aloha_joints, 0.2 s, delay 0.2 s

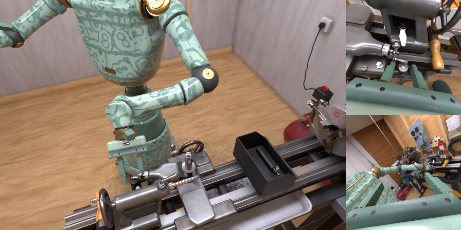R joints 54 39 -30 95 -72 91 -61, 438 -112 313, -21 98 -7, 91 17 -38, 110. L joints 42 50 -54 104 43 -102 -64, 534 378 17, 58 46 -68, 62 -78 1, 41. Torso joints 450. Camera 764 664 625, -61 -35 -72, -45 89 -5
[0.725, 0.869, -0.947, 1.815, 0.754, -1.776, -1.112, 0.37, 0.943, 0.676, -0.526, 1.654, -1.253, 1.582, -1.070, 1.00, 0.450]

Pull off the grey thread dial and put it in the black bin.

[0.725, 0.870, -0.948, 1.812, 0.752, -1.769, -1.114, 0.01, 0.943, 0.676, -0.526, 1.654, -1.253, 1.582, -1.070, 1.00, 0.450]
